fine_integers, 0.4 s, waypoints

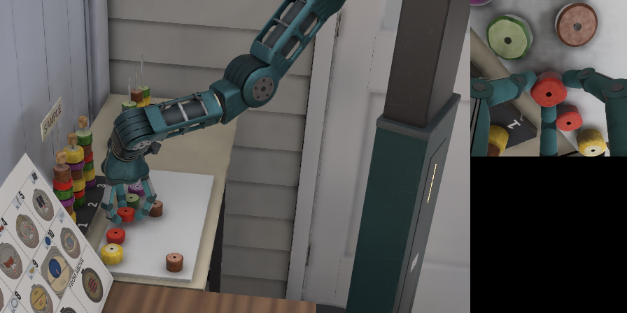R 356 388 37, 0 0 -100, -81 59 0, 33, tips 0 -24 152, 22 13 152, -22 13 152. Base. Camera -451 1400 894, 42 -77 -48, -86 -51 6
35634,38796,3686,-14296,27947,15,3343,0,-2405,15229,2249,1298,15229,-2167,1251,15215,0,0,0

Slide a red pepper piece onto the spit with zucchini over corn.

38251,34771,11130,-14300,27951,13,1863,0,-1921,15075,1582,896,14951,-1518,860,14962,10,-1,0
